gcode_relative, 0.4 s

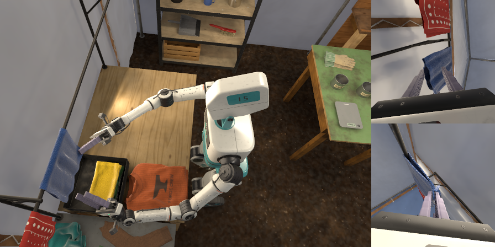R 736 146 1238, 50 75 44, 71 -7 -70, 11. L 709 332 1201, 65 -29 70, -72 6 69, 58. Base. Camera 341 550 2304, -7 -45 -89, -100 4 6

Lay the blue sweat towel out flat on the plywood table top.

T1 G91 G1 X1.7 Y-1.3 Z-2.4 A0.0 B0.0 C0.0 S5.4
T2 G91 G1 X0.0 Y0.0 Z0.0 A0.0 B0.0 C0.0 S58.7
